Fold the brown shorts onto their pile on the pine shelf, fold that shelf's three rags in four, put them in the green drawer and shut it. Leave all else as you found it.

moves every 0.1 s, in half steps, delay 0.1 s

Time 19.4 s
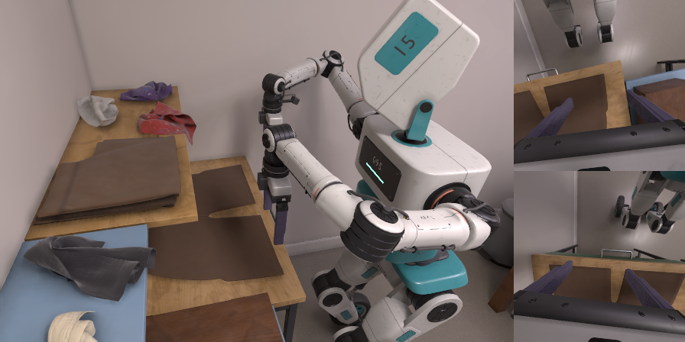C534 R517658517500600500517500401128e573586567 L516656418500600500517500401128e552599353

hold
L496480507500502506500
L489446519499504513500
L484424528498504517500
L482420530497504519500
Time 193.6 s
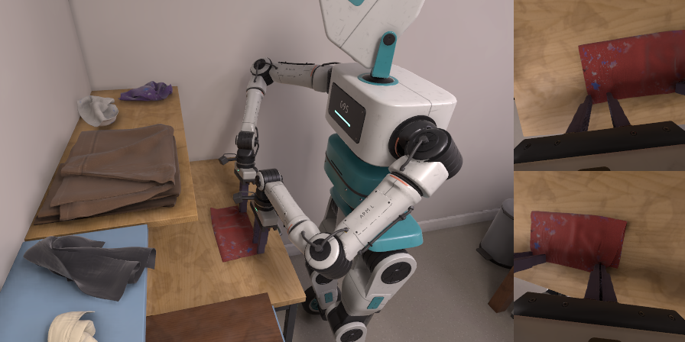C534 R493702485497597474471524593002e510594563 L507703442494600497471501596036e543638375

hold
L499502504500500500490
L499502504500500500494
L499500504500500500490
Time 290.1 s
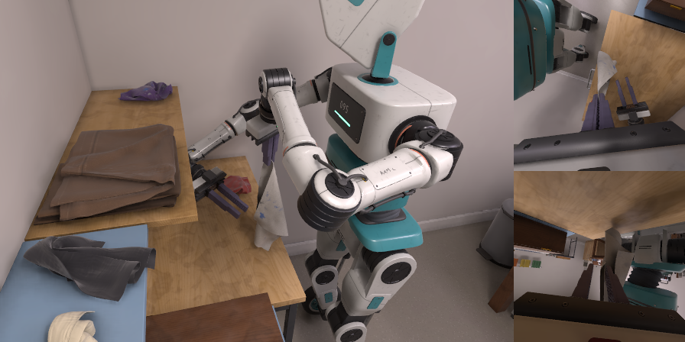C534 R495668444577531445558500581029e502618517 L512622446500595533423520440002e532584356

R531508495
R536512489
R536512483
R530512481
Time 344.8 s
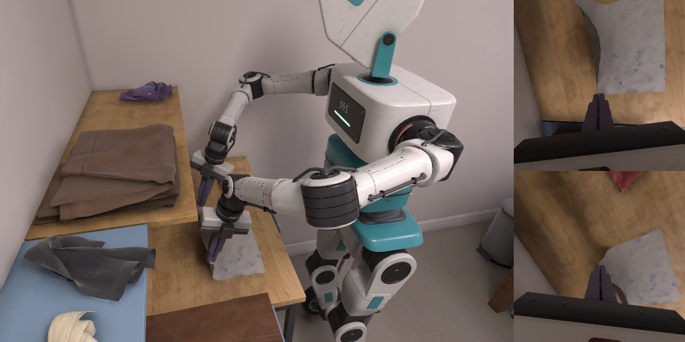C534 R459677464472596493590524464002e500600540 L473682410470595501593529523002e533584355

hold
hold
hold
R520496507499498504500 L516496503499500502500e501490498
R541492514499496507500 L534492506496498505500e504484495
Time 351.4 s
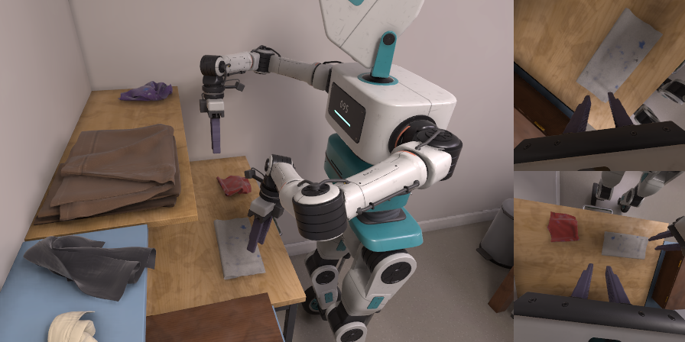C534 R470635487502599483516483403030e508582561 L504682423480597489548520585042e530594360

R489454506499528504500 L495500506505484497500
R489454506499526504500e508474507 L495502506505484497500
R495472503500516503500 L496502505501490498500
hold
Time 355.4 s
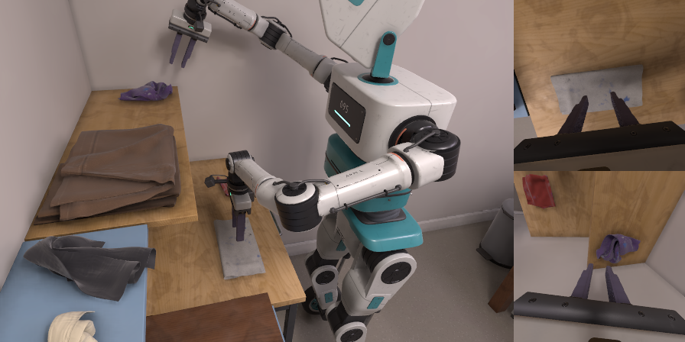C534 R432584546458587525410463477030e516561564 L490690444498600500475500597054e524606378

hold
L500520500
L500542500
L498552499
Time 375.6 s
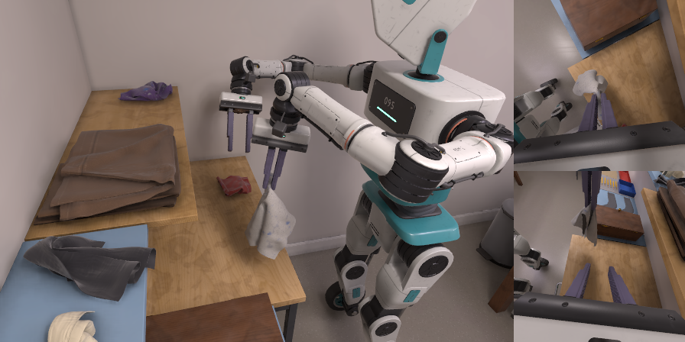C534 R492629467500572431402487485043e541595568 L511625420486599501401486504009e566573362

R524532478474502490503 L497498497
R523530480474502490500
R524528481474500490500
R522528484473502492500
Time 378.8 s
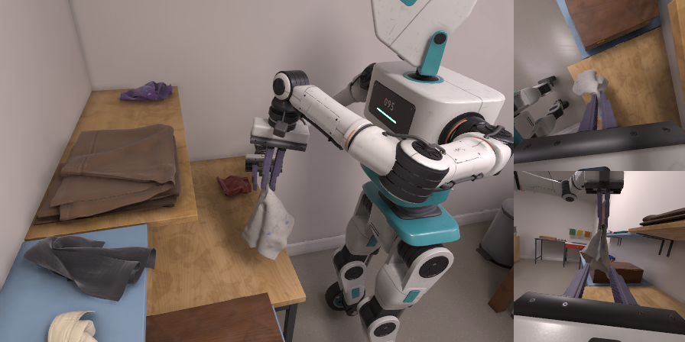C534 R511652456499496400400500501046e568638570 L510625420486599500401486501009e566573362

hold
hold
hold
hold
hold
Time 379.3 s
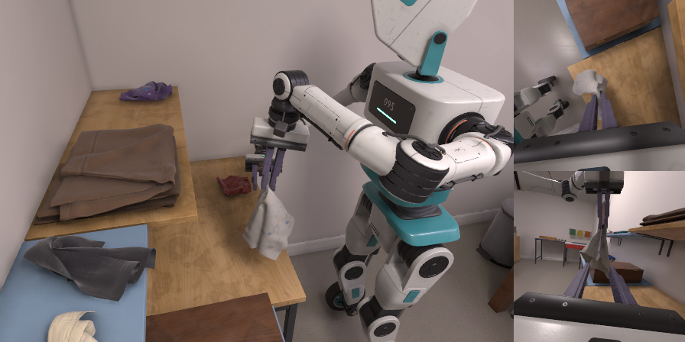C534 R511652456499496400400500501046e568638570 L510625420486599500401486501009e566573362

hold
hold
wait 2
R499496486501500508500
R498492472500498516500
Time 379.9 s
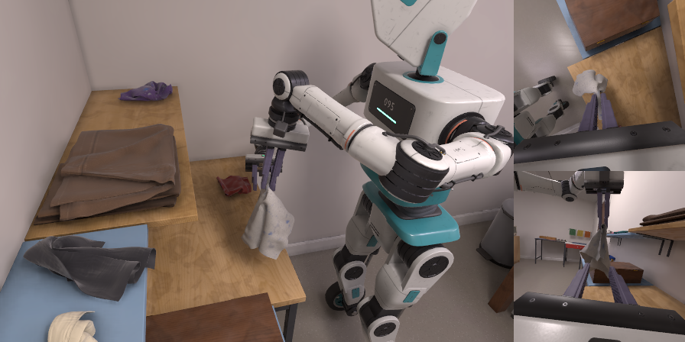C534 R510652455499497400400499501046e568639569 L510625420486599500401486501009e566573362

R499490465500496518500
R499490462500498518500
R499492459500498518500 L500500500
R501494459500498518500
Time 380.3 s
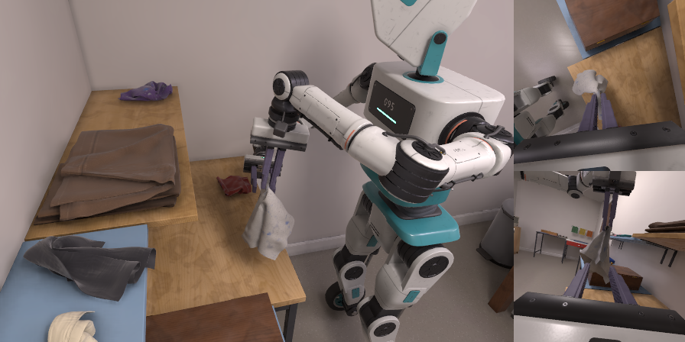C534 R510650447501496400401485499046e564641563 L510625419486599500401486501009e566573362

R500494457500498518500
R501496456500498516500
R501498453501498508500
R501496450
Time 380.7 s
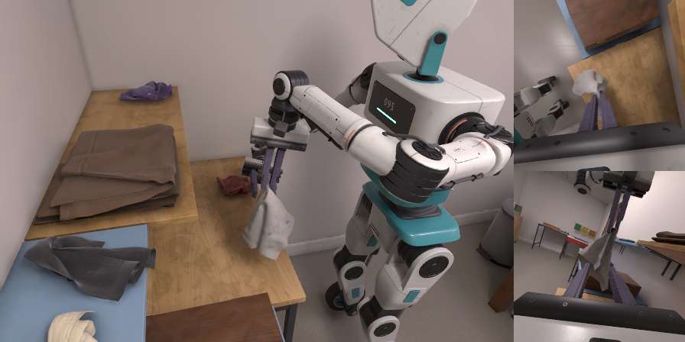C534 R510649439503496400404474498046e562642558 L510625419486599500401486501009e566573362

R502498446
R502500449
R501500469
R501500490
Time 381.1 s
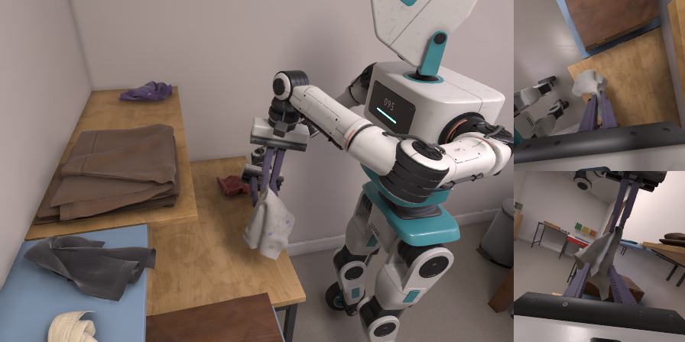C534 R511649426504496400404473497046e558644549 L510625419486599500401486501009e566573362

R500498500500500500497
hold
hold
hold
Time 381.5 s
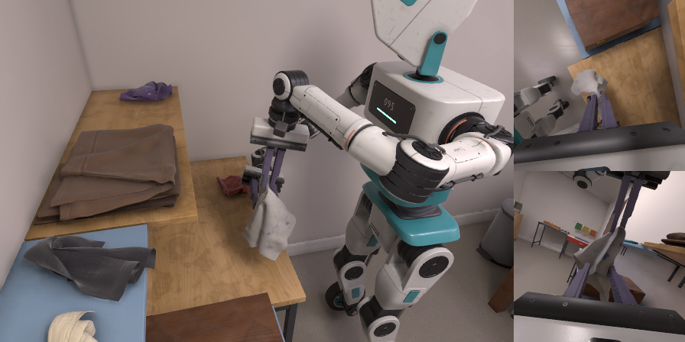C534 R511649426504497400404473497043e558644549 L510625419486599500401486501009e566573362

hold
hold
R500502521
R500502540500500500507
R499502541500500497500
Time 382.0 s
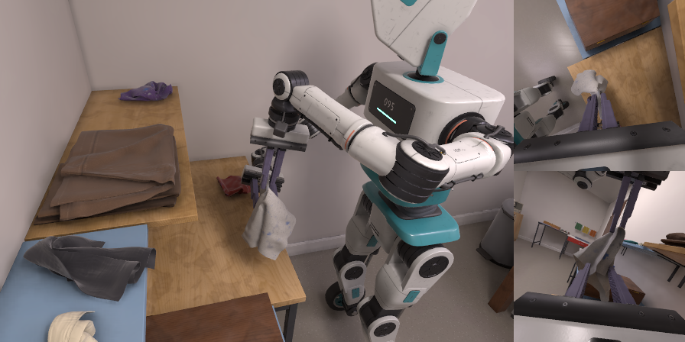C534 R510649429504497400404473497043e559643552 L510625419486599501401486501009e566573362

R498502536500500494517
R495500530499500492500
R498500527501500487510e500488521
R499502523500500484500
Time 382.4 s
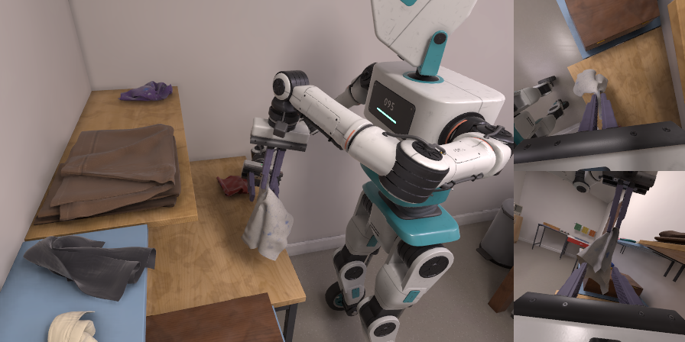C534 R510649436504496400403476497060e561643556 L510625419486599501401486501009e566573362

R498500517499498486500
R498500509499498492500
hold
hold
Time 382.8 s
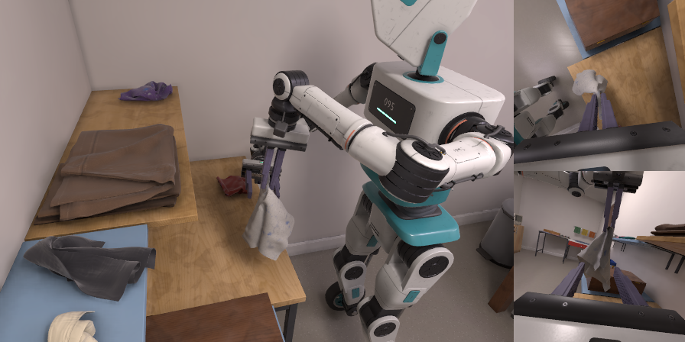C534 R510649440504496400401486497070e561641559 L510625419486599500401486501009e566573362

hold
hold
hold
hold
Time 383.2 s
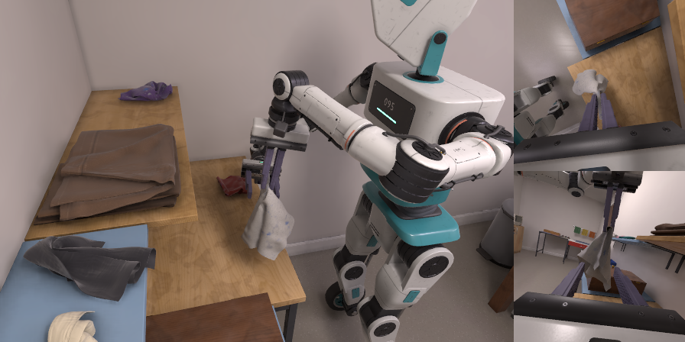C534 R510649440504496400401486497070e561641559 L510625419486599500401486501009e566573362

hold
hold
hold
hold
R501500490
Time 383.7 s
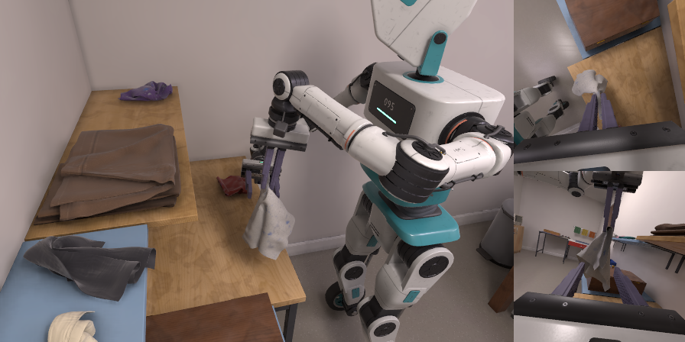C534 R510649440504496400401486497070e561641559 L510625419486599500401486501009e566573362

R501500477
R501500469
R500498466
R500498463
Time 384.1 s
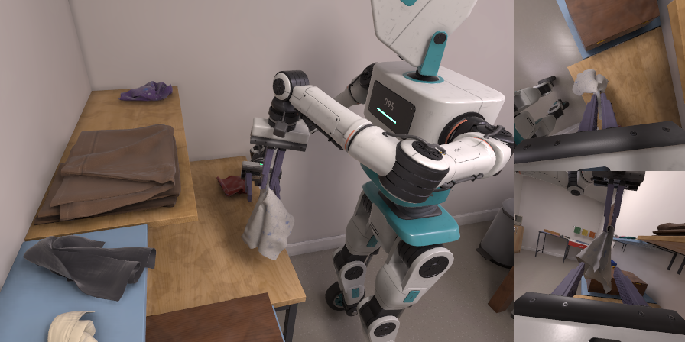C534 R510649435504496400401486497070e559642554 L510625419486599500401486501009e566573362

R500500463
R501500469
R501498474
R502500486
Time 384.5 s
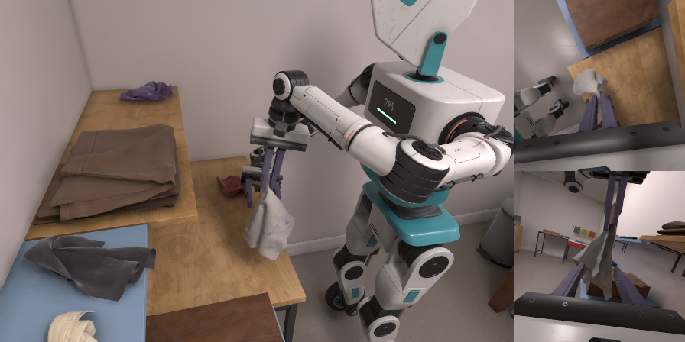C534 R510649427504496400401486497070e557643549 L510625419486599500401486501009e566573362

hold
R500500500
hold
R500500500502500501487
R500500500501502511500
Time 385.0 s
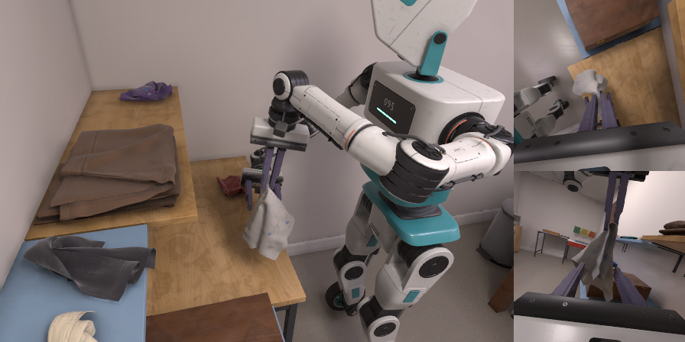C534 R510649426504496400401486497070e557643549 L510625419486599500401486501009e566573362

R500500497499502523475
R500500497498500527500
R500502497499500526500
R498500499500500516500
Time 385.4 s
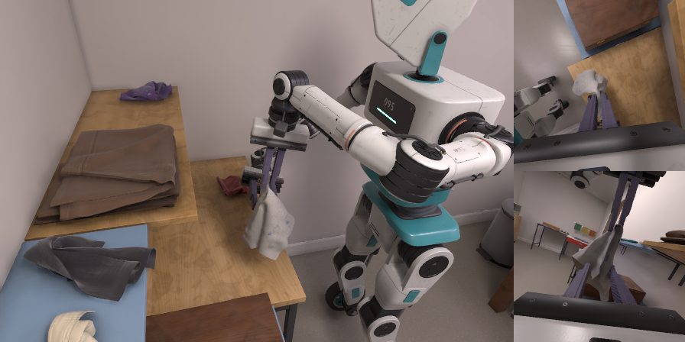C534 R510649425504496400405470497045e558644548 L510625419486599500401486501009e566573362

hold
R500500500
R501500498500500500491
hold
hold
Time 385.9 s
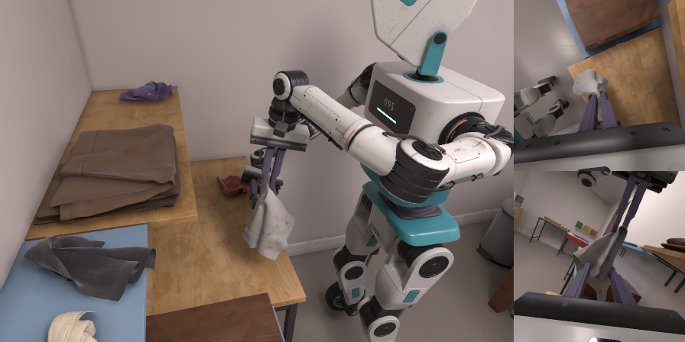C534 R510649425504496400406465498045e558644548 L510625419486599500401486501009e566573362

hold
R500500500500500500491
hold
hold
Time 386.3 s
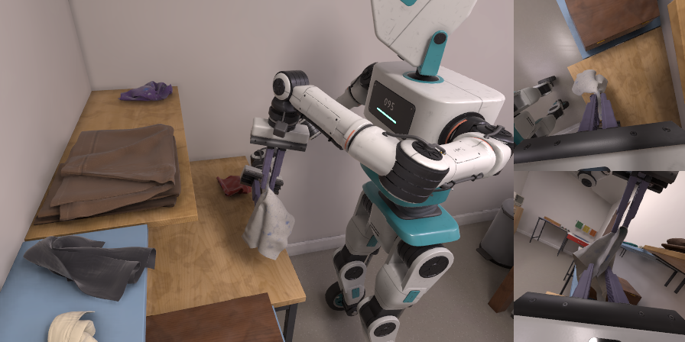C534 R510649425504496400406465498027e558644548 L510625419486599500401486501009e566573362

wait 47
R500500500500500500490
hold
hold
hold
hold
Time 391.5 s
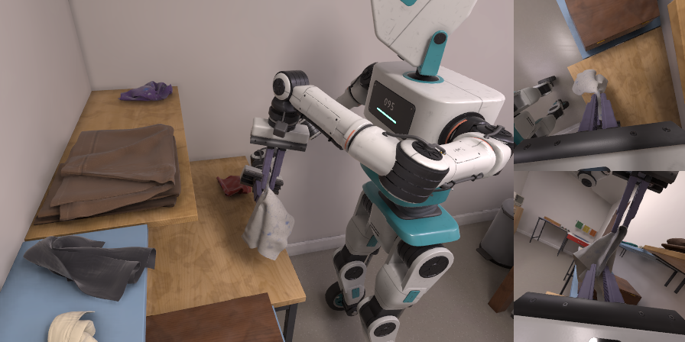C534 R510649425504496400406465498017e558644548 L510625419486599500401486501009e566573362

hold
R500500500500500500491
hold
R500500500500500500503
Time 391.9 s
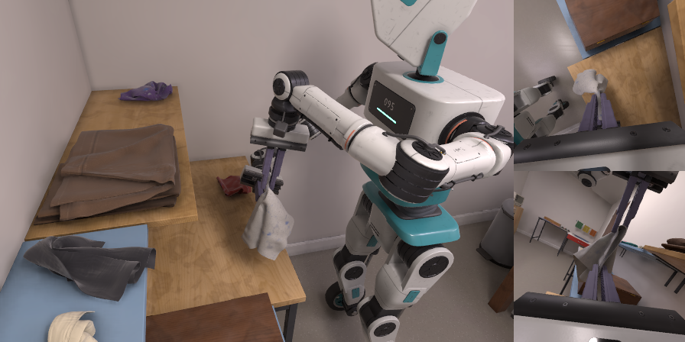C534 R510649425504496400406465498006e558644548 L510625419486599500401486501009e566573362

hold
R500500500500500500495
hold
R500500500500500500495
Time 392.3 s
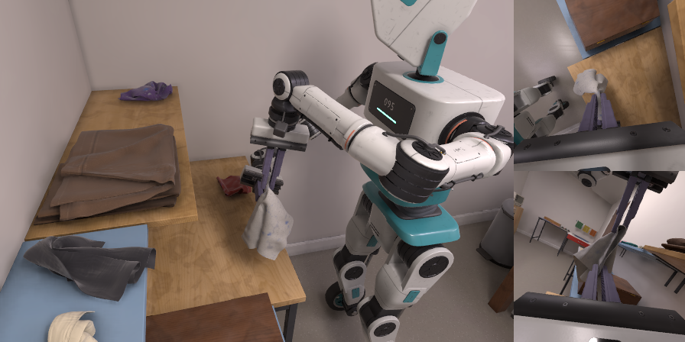C534 R510649425504496400406465498009e558644548 L510625419486599500401486501009e566573362

R500500500500500500495
hold
hold
hold
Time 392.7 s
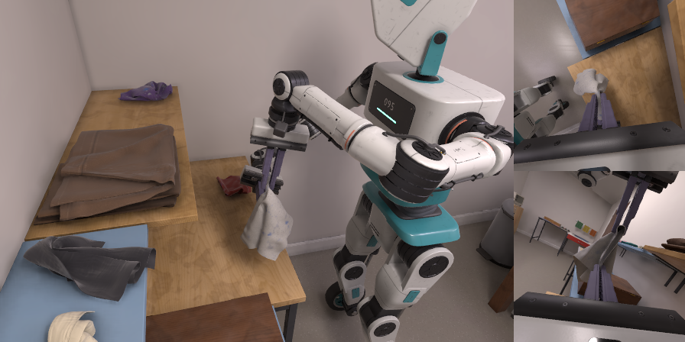C534 R510649425504496400406465498003e558644548 L510625419486599500401486501009e566573362

hold
hold
hold
hold
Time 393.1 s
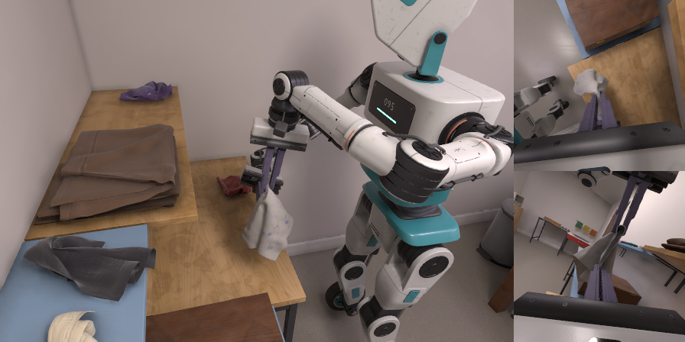C534 R510649425504496400406465498003e558644548 L510625419486599500401486501009e566573362

hold
hold
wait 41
R496494510517504499500 L500500497510500501500
R494488519531506498500 L500500494521500500500
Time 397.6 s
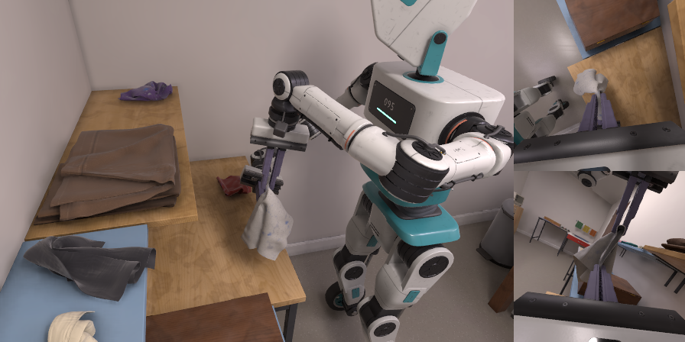C534 R510649425504498400406466497003e556642550 L510625420486599501401486501009e567574361

R493484523535508499500 L501498493527498500500
R494484522535508499500 L501500496527498500500
R495484524535506499500e449386540 L501500498524498500500
R495484524535506499500 L500498500524498500500
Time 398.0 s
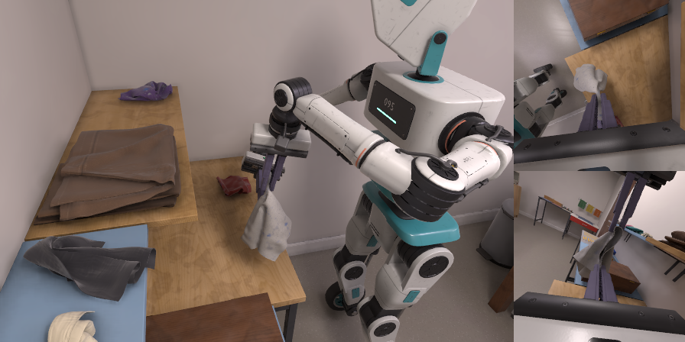C534 R509645430498524403406467494003e546620562 L510625418486597520401486497009e572579353

R493484523535508499500 L497498503524498500500
R493484523535508499500 L498502506527498500500
R493484523535508499500 L498504506527498500500
R493484523537508497500 L498508506526498501500
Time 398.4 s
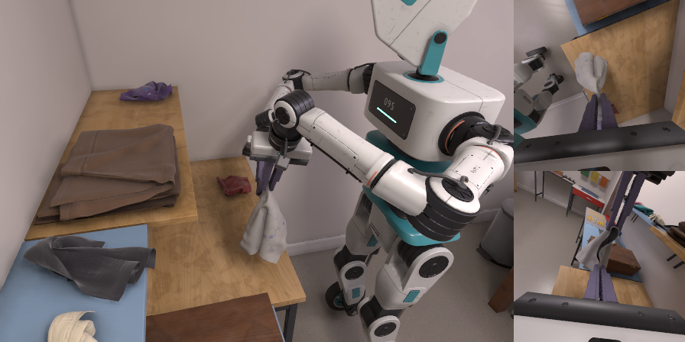C534 R507642436492549413405470491003e539597564 L510625419486591538401487493009e577585348

R492484522537508497500 L496510507526498501500
R492484522535508499500 L496510507524498500500
R493484523535506499500 L498510506524498500500
R494484522535506499500e487438463 L498512509526498501500
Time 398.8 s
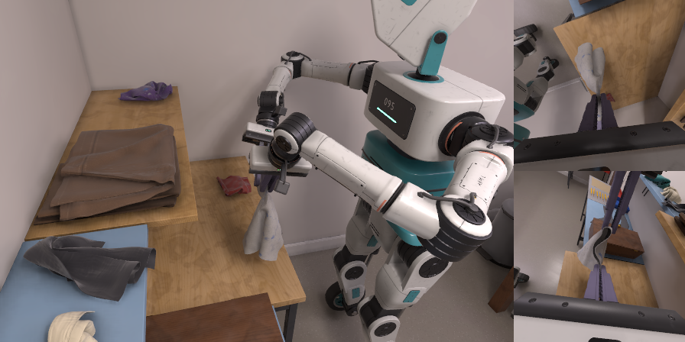C534 R506638441488571430404473489003e535582559 L509627421485582555401489490009e581591344

R494484522537508500500 L496512510527498500500
R494484522537508500500 L497512513525498498500
R493486523535508499500 L496512517524498500500
R493486523535508499500 L494512519526498501500
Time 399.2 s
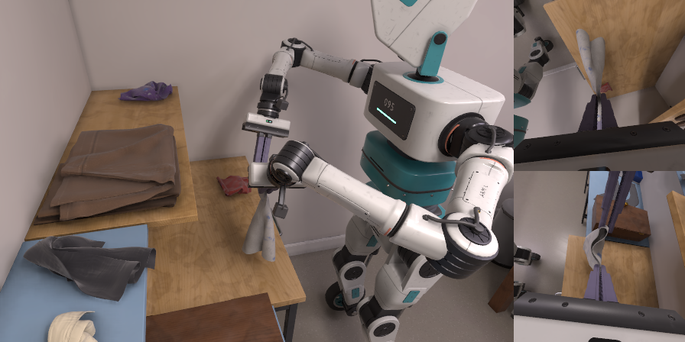C534 R504635445485585450404476488003e534573552 L509629423485572568401492486009e584597343

R493484523535508499500 L493512520526498501500
R494484522535508499500 L493512520526498501500
R494486522535508499500 L495512524524498500500
R493486523535506499500 L493512526524498500500
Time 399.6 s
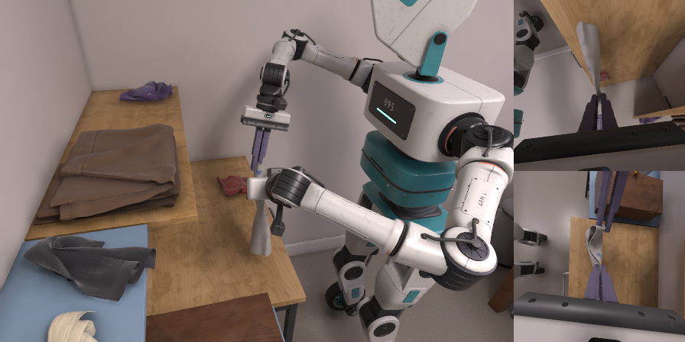C534 R503631451484596478403481488003e533562536 L507632428483556581402494483009e587606343

R493484523537506500500 L492514527526498501500
R494484522537508500500 L492512527527498500500
R493484523537508500500 L492512530525498498500
R494486522533508499500 L491512532523498501500
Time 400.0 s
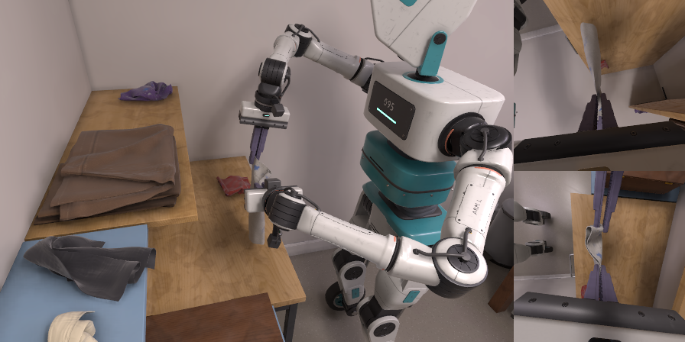C534 R501628456484598507402484489003e534557522 L506635434482539590402499481009e587615346

R497490513520504499500 L494508519514498502500
L498502506
R500500500502500501500
hold
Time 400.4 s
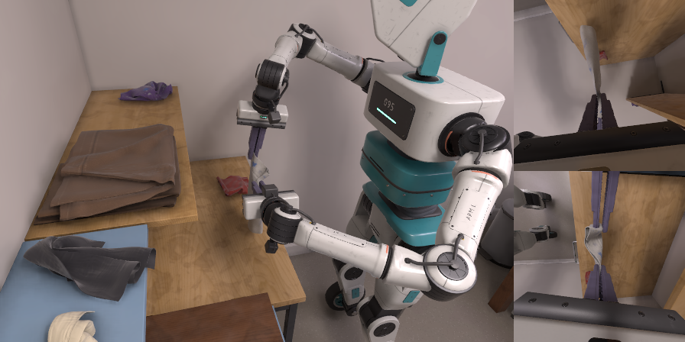C534 R501626458485597519401487489003e534556516 L504636437481530593402500480009e588618348

hold
hold
hold
hold
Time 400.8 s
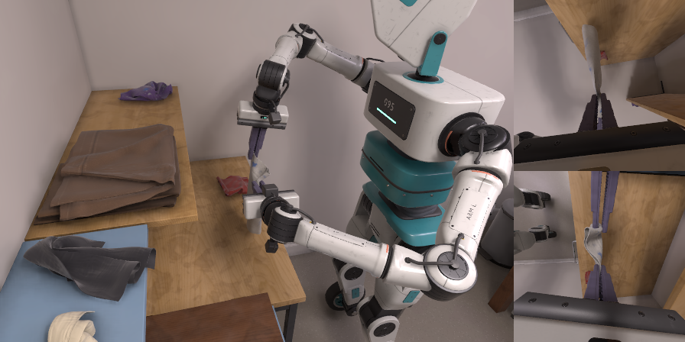C534 R501626458484597519402486489003e534556516 L505636438481531593402500480009e588618348

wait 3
L499504507
L498508511500502500510
L497510513500502500505
L497508513500500500517
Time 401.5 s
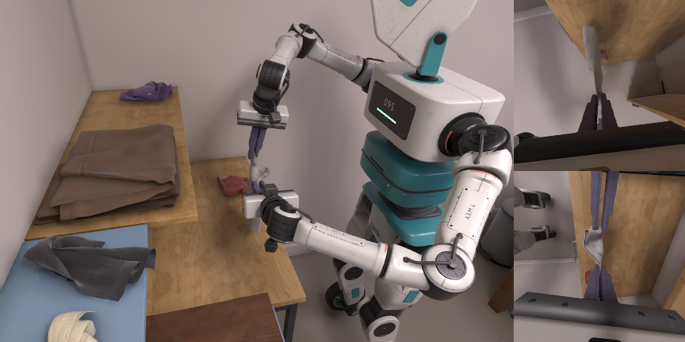C534 R501626458484597519402486489003e534556516 L504637439482531593402500481009e586619349

hold
L500502503
hold
L500500497500500500510
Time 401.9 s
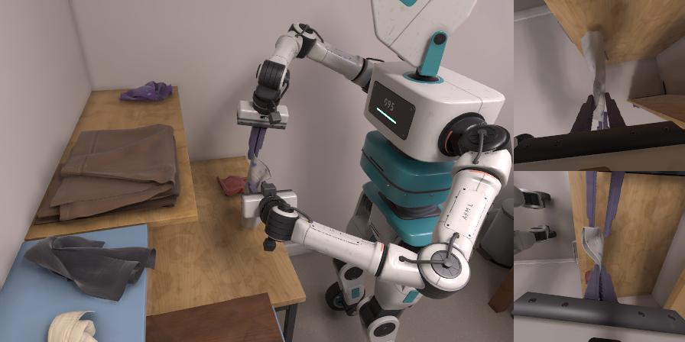C534 R501626458484597519402486489003e534556516 L504638440482531593402500481026e586619349

L503500484
L509500468500500500509
L520504456
L528508453500500500505
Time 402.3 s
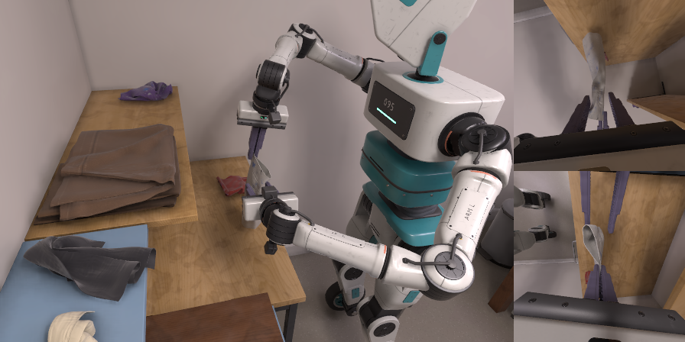C534 R501626458484597519402486489003e534556516 L505638436482531593402500481045e590619347

L528512456
L526514461
L515510476
hold
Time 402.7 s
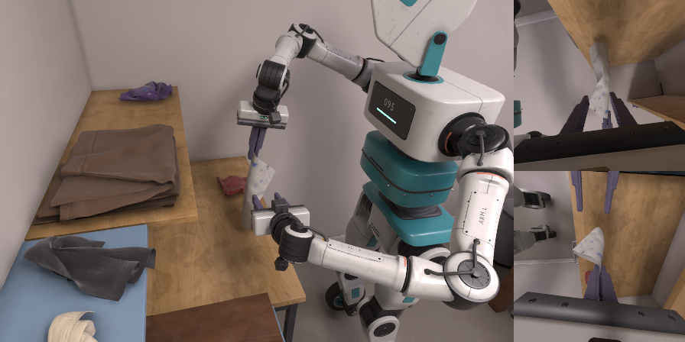C534 R501626458484597519402486489003e534556516 L511641426481531593402499480050e596618343

hold
hold
hold
hold
